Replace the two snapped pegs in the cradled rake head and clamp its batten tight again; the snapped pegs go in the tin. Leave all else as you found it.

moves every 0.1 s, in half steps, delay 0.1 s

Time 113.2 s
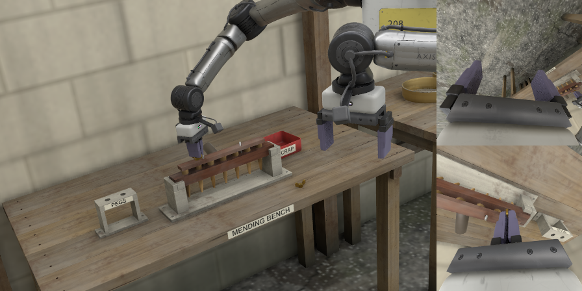C522 R463660633500600500460500408003e515574679 L546598474500600500418500557094e626559456

R518476566500408500500e554494537
R512498543500430500500e547526519
R507510519500456500500e531532506
Re514520500
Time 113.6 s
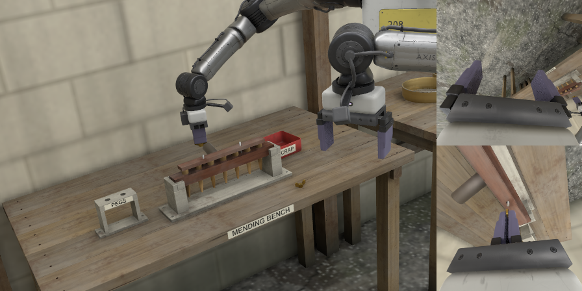C522 R467657645500600500518500402003e525571687 L546598474500600500418500557094e626559456

hold
hold
R500504500
R500520500e503522493
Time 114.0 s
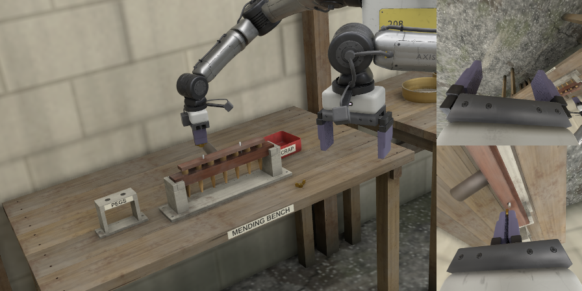C522 R467657646500600500522500403003e527573687 L546598474500600500418500557094e626559456

R500538500e508542489
R500538498e508540489
R500526498
R498514500
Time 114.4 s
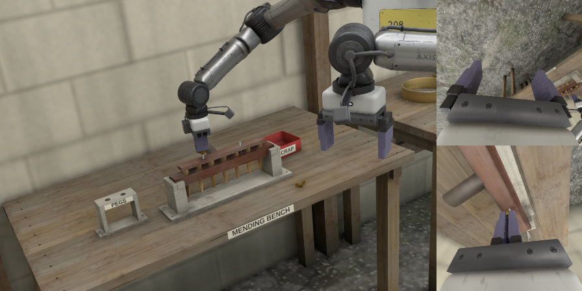C522 R467664645500600500522500403003e528579685 L546598474500600500418500557094e626559456

R500510500
R500506500
hold
hold
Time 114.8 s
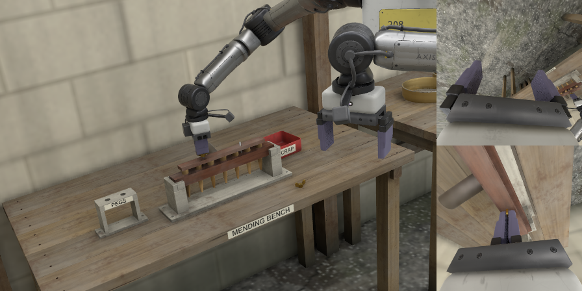C522 R467666645500600500522500403003e527581684 L546598474500600500418500557094e626559456

hold
R502504500
R502510500500508500500
R500508500500548500500
R500504500500592500500
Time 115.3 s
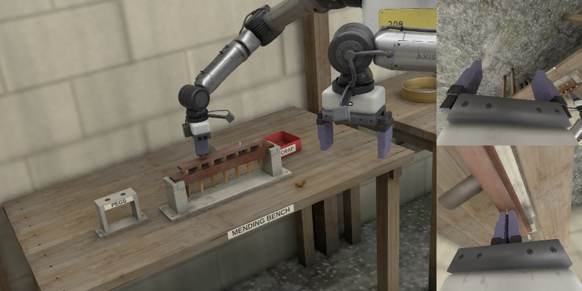C522 R467666645500600500521500402003e528581684 L546598474500600500418500557094e626559456

R500502500500616500500
R500502500500622500500e534554485
R500502500500624500500
R500502498500624500500
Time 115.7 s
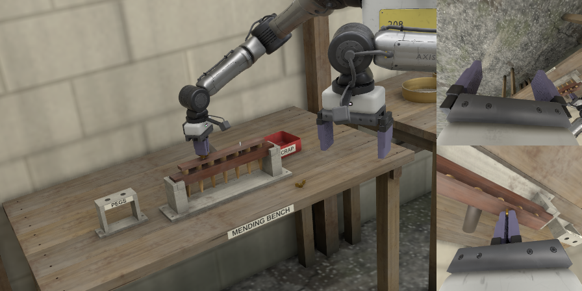C522 R467667646500600500450500414003e533590682 L546598474500600500418500557094e626559456

R500502498500622500500
R500502498500622500500e530558467
R500502498500622500500
R500502498500622500500
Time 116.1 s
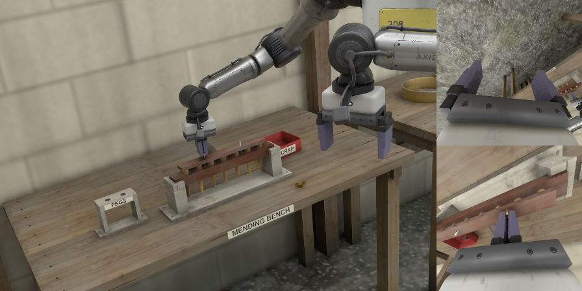C522 R467667646500600500401500483003e539600677 L546598474500600500418500557094e626559456

R500502498500622500500
R498502498500624500500e523560448
R498502498500622500500
R500502498500622500500
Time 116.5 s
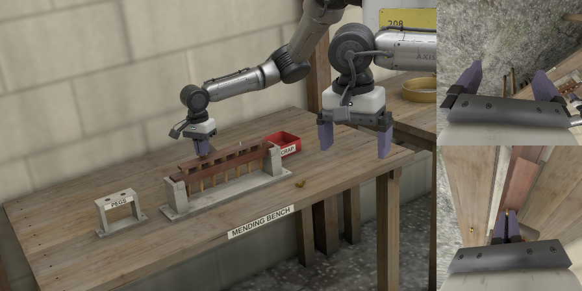C522 R467667646500600500424500564003e545612669 L546598474500600500418500557094e626559456

R500502498500622500500
R500502498500622500500
R499502496500624500500
R499502496500624500500
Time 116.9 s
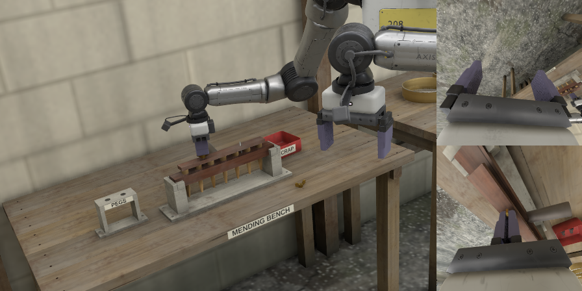C522 R467667646500600501500499600003e548622656 L546598474500600500418500557094e626559456

R499502496498622500500
R498502498498622500500
R498502498500622500500
R498502498500622500500
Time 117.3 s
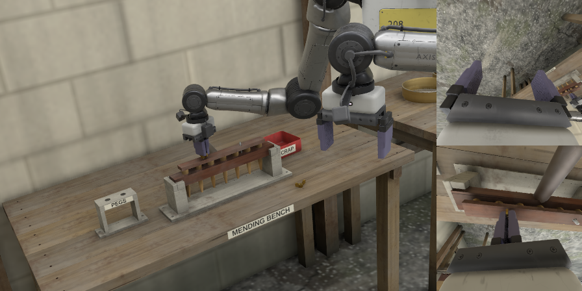C522 R467667646500600500577500564003e548630640 L546598474500600500418500557094e626559456

R498502498500622500500
R498502498500622500500
R498502498500624500500
R500502498500622502500
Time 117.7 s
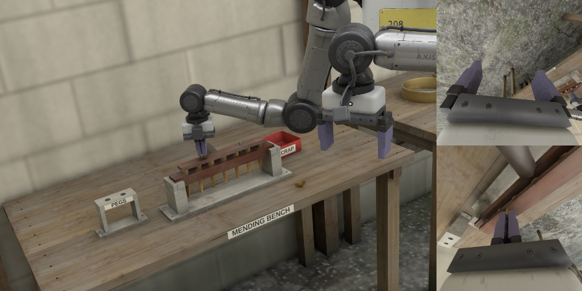C522 R467667646500600500599500483003e544634623 L546598474500600500418500557094e626559456

R500502498500622500500
R500502498500622500500
R498502498500622500500
R498502498500624500510e458478429
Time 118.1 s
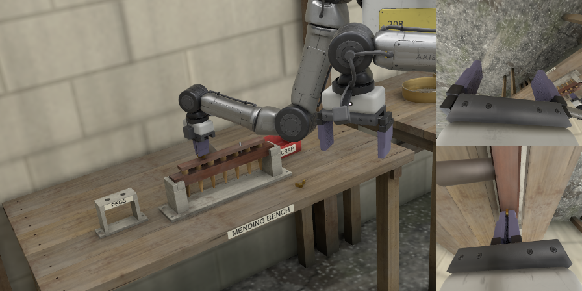C522 R467667646500600500550500414003e537633605 L546598474500600500418500557094e626559456

R498502498500624500507
R498502498500614500500e443460425
R500500498500574500500
R500500498e476482473
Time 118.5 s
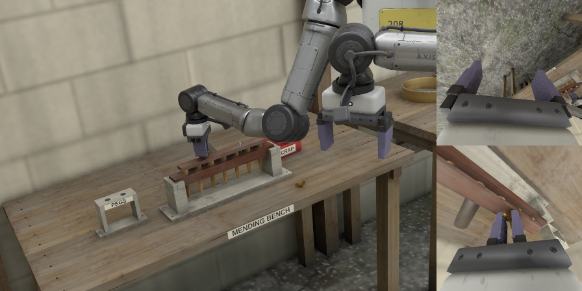C522 R467667646500600500468500405014e527628590 L546598474500600500418500557094e626559456

hold
R500500500500500500500
hold
hold
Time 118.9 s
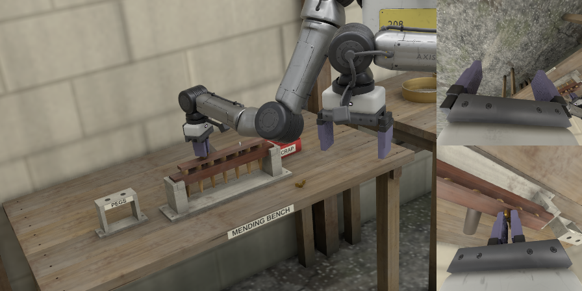C522 R467667645500600500456500410010e524625587 L546598474500600500418500557094e626559456

hold
R500486500500472500510e493494495
R500476500500442500500e501500504
R498480500500410500500e520518527
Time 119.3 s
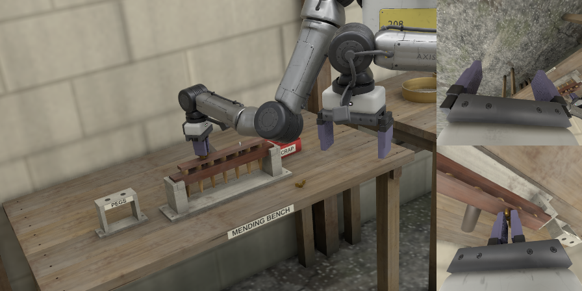C522 R467665645500600500467500405010e523625586 L546598474500600500418500557094e626559456

R500494502500388500500e540532553
R502500502500378500500
R500500500500376500500
R500500500500376500500e547526574
